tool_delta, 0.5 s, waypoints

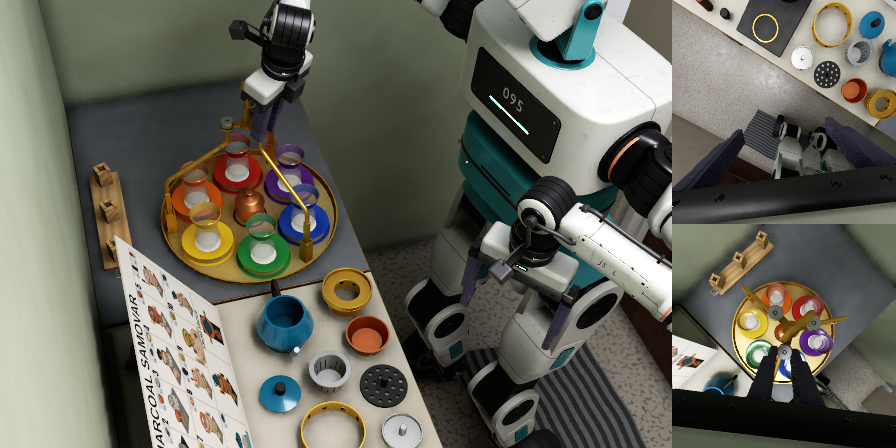R -74 1079 1128, -19 97 14, 57 -1 82, 21. L 318 1094 750, 0 100 0, -83 0 55, 128. Base. Camera 1352, 4 76 65, 100 -5 0

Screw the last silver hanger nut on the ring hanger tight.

R503494501475499611515 L500500500500500500500 B500500500
